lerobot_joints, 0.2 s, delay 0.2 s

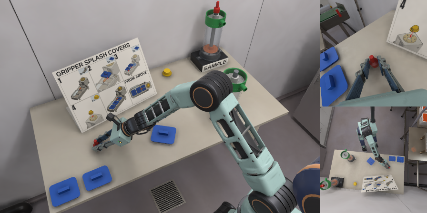R joints 7 45 14 102 107 21 39, 692 169 28, 59 49 -65, 64 -77 0, 29. Torso joints 330. Camera 55 435 999, 46 -47 -76, -73 -68 -1
{"j1.pos": 7.0, "j2.pos": 45.0, "j3.pos": 14.0, "j4.pos": 101.9, "j5.pos": 107.3, "j6.pos": 20.9, "j7.pos": 38.6, "grip.pos": 21, "t1.pos": 329.7}

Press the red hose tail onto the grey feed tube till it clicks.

{"j1.pos": 7.6, "j2.pos": 43.1, "j3.pos": 14.7, "j4.pos": 102.5, "j5.pos": 104.7, "j6.pos": 20.1, "j7.pos": 41.7, "grip.pos": 10, "t1.pos": 329.8}
